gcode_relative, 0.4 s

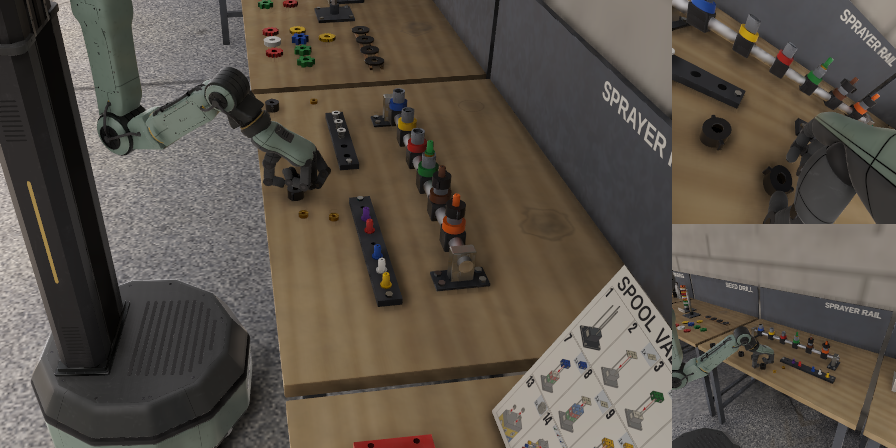R 447 -155 820, 0 0 -100, 98 -20 0, 28, tips 22 24 129, 22 89 131, 7 52 89, -13 48 80. Base. Camera 502 -1509 1685, 2 82 -58, 100 -3 -1

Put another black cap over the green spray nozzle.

G91 G1 X0.2 Y-0.2 Z-17.2 A0.0 B0.0 C0.0 S17.6
M100 (thumb) 0.1 4.7 0.0
M100 (index) 1.2 -7.0 0.0
